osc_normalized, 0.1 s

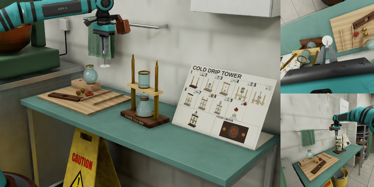R 639 -156 1112, 0 0 -100, -15 99 0, 12. Camera -262 -1679 1466, 56 77 -31, 81 -59 0

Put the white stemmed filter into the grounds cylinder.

[0.065, -0.153, 0.027, 0.002, 0.003, -0.023, 1.00]
